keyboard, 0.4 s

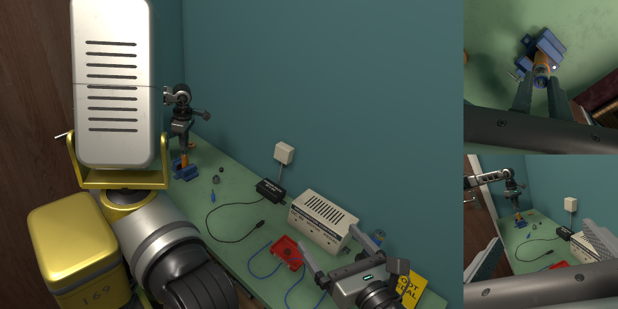R 225 466 369, -31 7 95, 94 -10 32, 110. L -143 628 911, 0 100 1, -24 1 -97, 20. Base. Camera 766, 4 59 81, 100 -6 0

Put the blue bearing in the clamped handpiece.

L> f2 q51 x20
